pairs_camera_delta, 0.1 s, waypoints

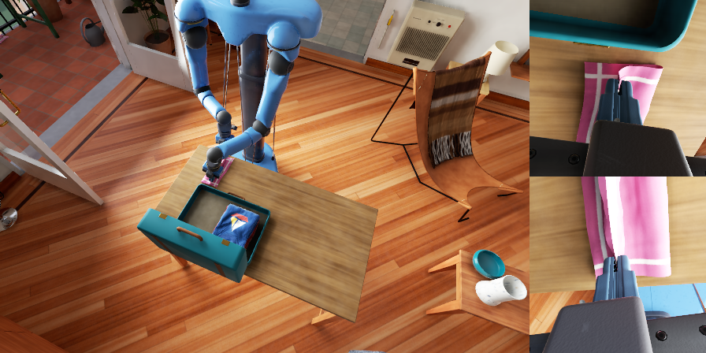R -219 -125 1552, -3 80 61, -94 -24 26, 2. L -282 11 1464, -22 50 84, -90 -44 3, 2. Base. Camera 1310, 4 -53 -85

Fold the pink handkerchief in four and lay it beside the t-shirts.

R: position x=+5 y=+13 z=+14 rotation rx=+3.1 ry=+1.2 rz=-0.6 grip=-2 | L: position x=+5 y=+14 z=+15 rotation rx=+1.5 ry=+0.5 rz=-0.3 grip=-1 | base forward=+0 left=+1 turn_left=+0.0
